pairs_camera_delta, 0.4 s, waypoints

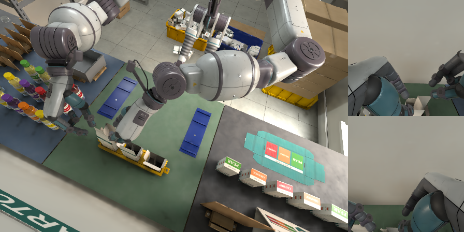R -286 36 531, 39 65 65, -57 72 -38, 3, tips 22 40 153, 25 73 155, 9 55 88. L -197 43 545, -66 21 73, 18 -89 42, 5, tips 22 -40 153, 24 -76 154, 9 -54 87. Base. Camera 711, 12 -45 -88

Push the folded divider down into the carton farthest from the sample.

R: position x=+2 y=-14 z=-15 rotation rx=-3.4 ry=-20.4 rz=-11.7 grip=+1 thumb thumb_x=+0 thumb_y=+0 thumb_z=+0 index index_x=-1 index_y=+2 index_z=+0 middle middle_x=+0 middle_y=+0 middle_z=+4 | L: position x=+89 y=-20 z=-23 rotation rx=-3.5 ry=+4.4 rz=+8.4 grip=+25 thumb thumb_x=+0 thumb_y=+17 thumb_z=+0 index index_x=-2 index_y=-17 index_z=+0 middle middle_x=+0 middle_y=+0 middle_z=+5 | base forward=+0 left=+0 turn_left=+0.0
